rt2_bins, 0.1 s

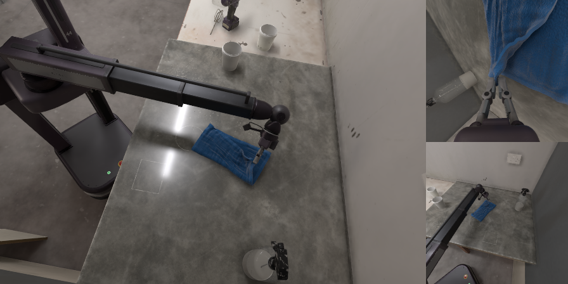R 889 413 971, 24 -66 -71, -10 71 -70, 4. Camera 1000 -11 1809, -30 37 -88, 68 73 8

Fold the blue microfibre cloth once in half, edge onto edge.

0 130 141 126 129 134 134 247
